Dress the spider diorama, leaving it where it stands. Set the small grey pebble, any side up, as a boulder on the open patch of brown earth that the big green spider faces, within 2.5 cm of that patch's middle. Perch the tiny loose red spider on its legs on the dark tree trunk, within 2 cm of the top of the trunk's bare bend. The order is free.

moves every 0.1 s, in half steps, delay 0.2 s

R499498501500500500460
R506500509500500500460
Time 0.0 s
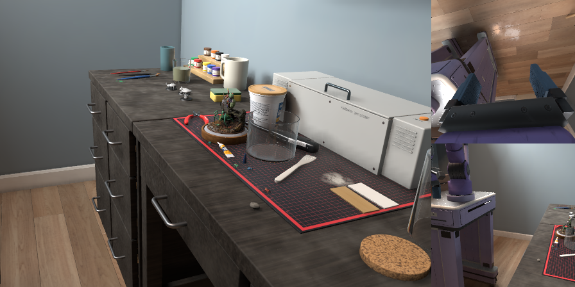C520 R434520326500600500542500409094e390386372

R515506519500500500460
R532514536500500500471
R547522552
R561528563
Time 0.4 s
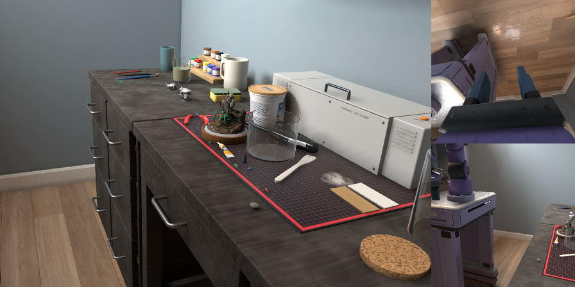C520 R439521330500600500542500409031e393387373

R571530573
R577534579
R577534579
R578534580
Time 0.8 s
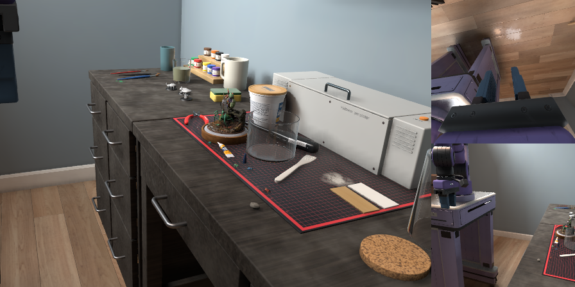C520 R454529345500600500542500409032e405391377

R577532579
R577532579
R575532578
R578534580
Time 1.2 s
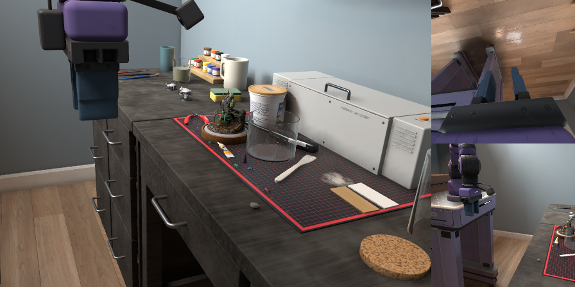C520 R471536362500600500542500409032e419398383

R578534578
R577534579499502499500
R577532579
R578534580
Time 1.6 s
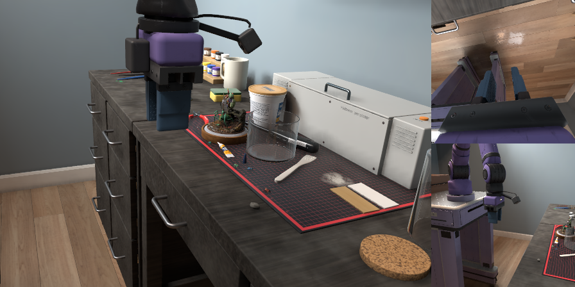C520 R489545380500600500541500409032e433407393

R577534576501500499500
R575540575
R571550570
R560566562
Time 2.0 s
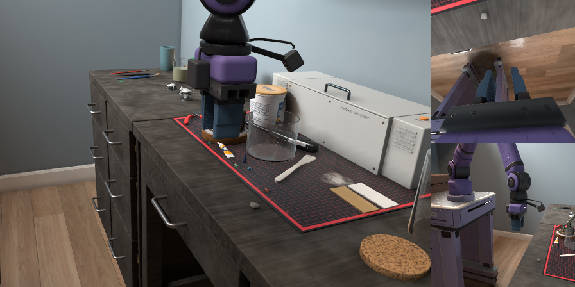C520 R506553397500600500541500409032e445418403

R547580549
R531582532
R515576516
R504558507
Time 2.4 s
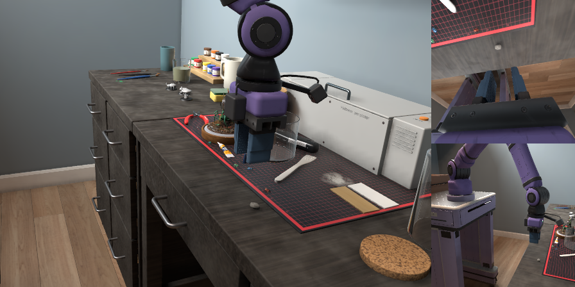C520 R517570408500600500541500409032e456434410

R500540503
R497522500
R497508500
hold
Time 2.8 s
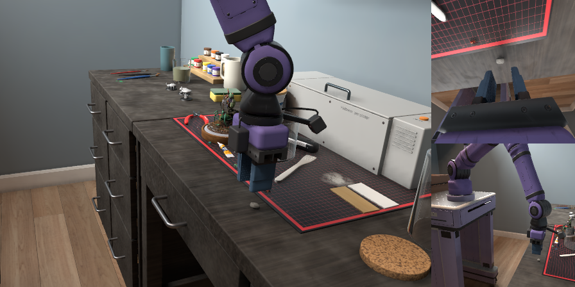C520 R518580409500600500541500409032e460442410

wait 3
R497496500
R496494499
hold
hold
R499500501
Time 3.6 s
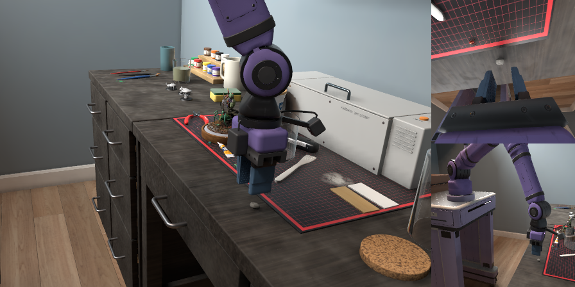C520 R518580408500600500541500409032e460442410

R497512506
R496524507
R496534507
R497538506
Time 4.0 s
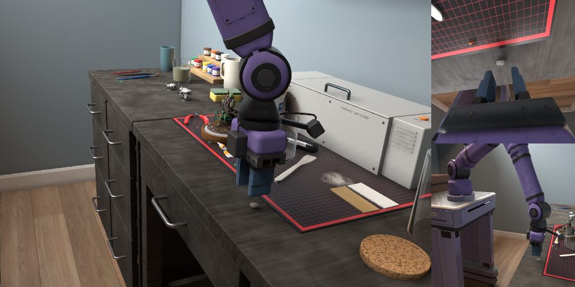C520 R518583409500600500541500409032e461444411

R497534503
R499522501
R497510500
hold
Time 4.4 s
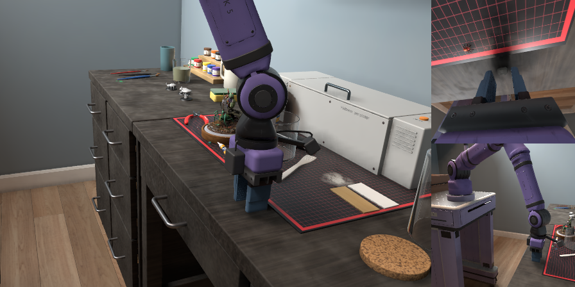C520 R517590410500600500541500409032e463450411

hold
R497496500500500500493
hold
R499498501500500500493
hold
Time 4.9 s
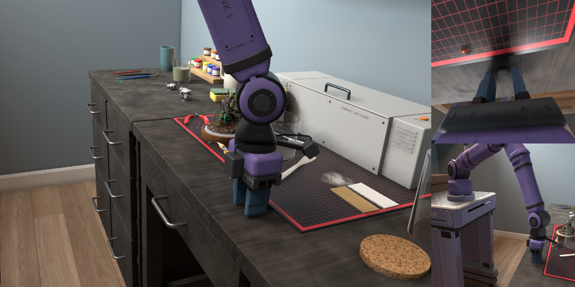C520 R517591410500600500541500409025e464450411

R499498501500500500493
hold
R499494499
R499480499
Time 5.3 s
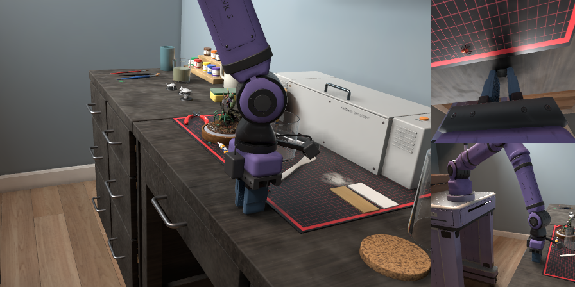C520 R517591410500600500541500409017e464451411

R497464500500500500493
R499440501500500500504
R499418501
R499394501
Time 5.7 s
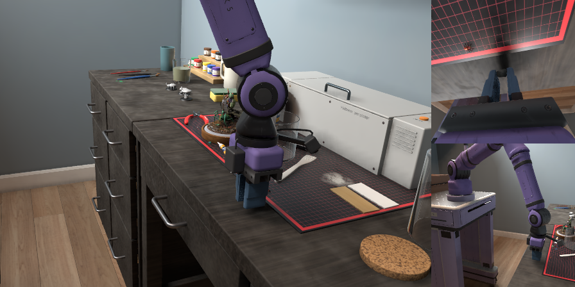C520 R517586410500600500541500409017e461445411

R496386507500500497500
R488398534503500494500
R481422569504500493500
R473458599503500492500
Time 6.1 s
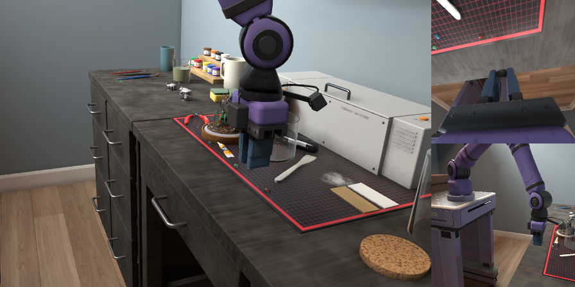C520 R517564411502600501541500409017e452428412

R467484615503500492500
R463498622504500493500
R466498620504500493500
R467498618503500494500
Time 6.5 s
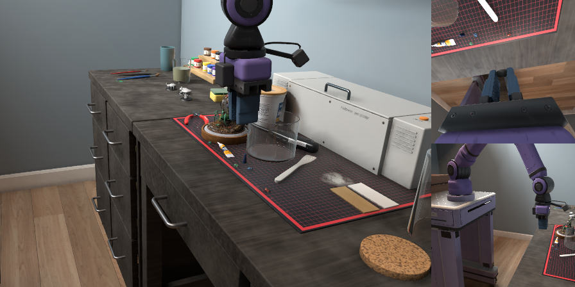C520 R511556433508600503541500409017e446421425

R464498621503500494500
R466496620503500492500
R466496617503500492500
R467500615504500493500
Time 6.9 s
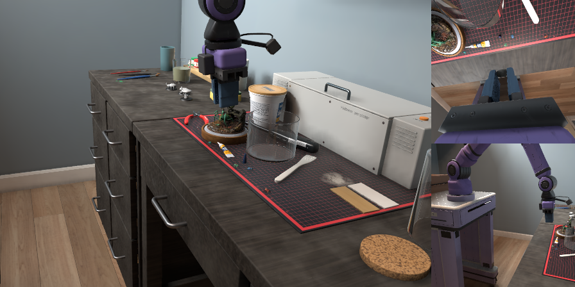C520 R504556459512599506541500409017e441419442

R468508614504500493500
R479522587503500494500
R491536562501500496500
R498538535
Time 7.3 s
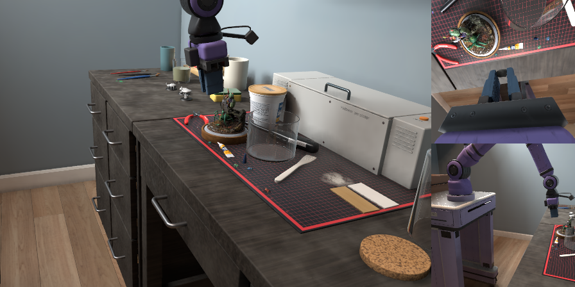C520 R498558484518598508541500409017e436422458

R500532514
R503516503
hold
hold
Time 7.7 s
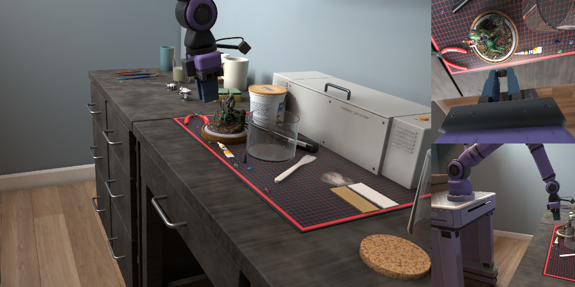C520 R498566491519598509541500409017e438428463

hold
R499498499
hold
R499498499
R499498499
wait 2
R500514503
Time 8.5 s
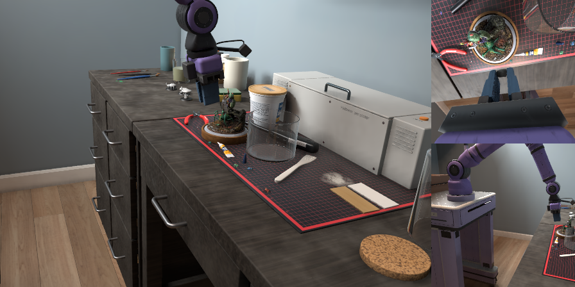C520 R498566490519598509541500409017e438428463

R503532509
R505550511
R508556511
R507554507
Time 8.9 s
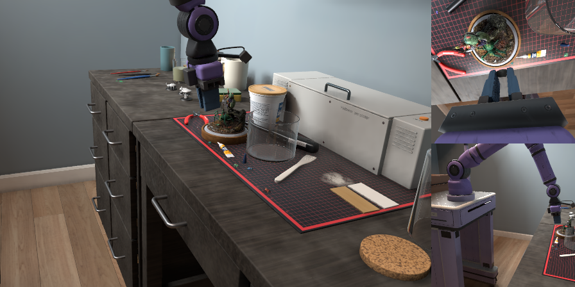C520 R499572492519598509541500409017e440433465

R507540504
R504526501
R501518501
R499510501
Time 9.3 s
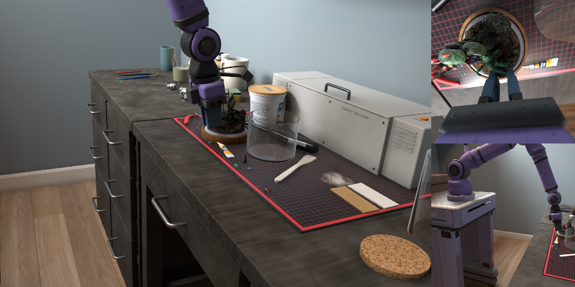C520 R501582493519598509541500409017e444442467

hold
hold
R499498501500498500510
R499498501500498500508
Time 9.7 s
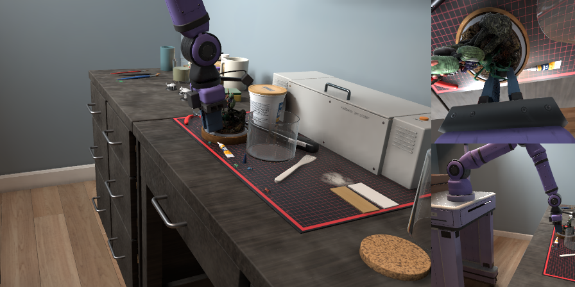C520 R501584493519598509541500409017e445443467

hold
hold
R497496497
R496484496
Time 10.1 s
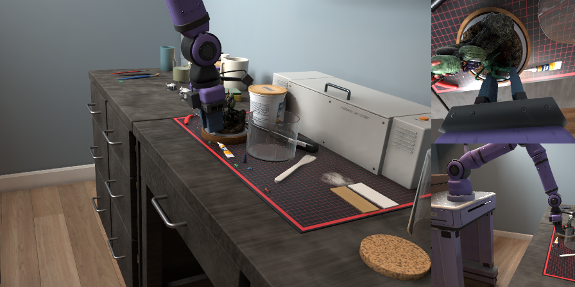C520 R501584494519598509542500409025e445443467

R493468496
R487444496
R486426494500502500500
R482410493501510504500
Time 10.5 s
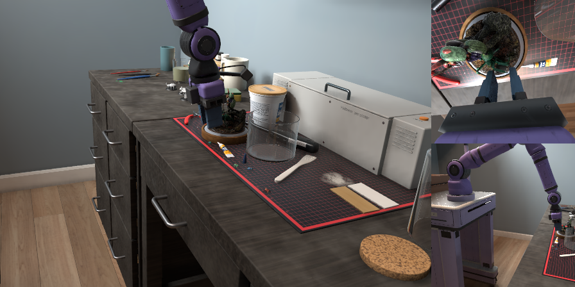C520 R500577493519598509542500409025e442437466

R482402487503522506500
R491410473504540507500
R502436453505554511500e472458488
R524462427505558514500
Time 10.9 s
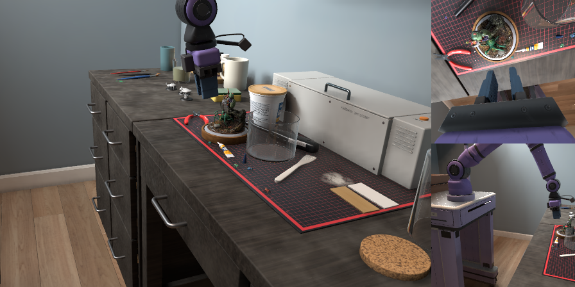C520 R497558489517598508525503403025e433422462

R541482404504558513500
R547496393503558511500
R548498392503558511500
R550496390503560511500
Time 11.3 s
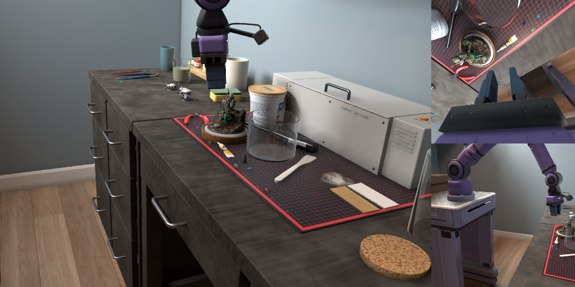C520 R504553471510599505481507402025e436420456

R551496392501562510500
R550498390500562508500
R548502395498560510500
R544512405498558510500
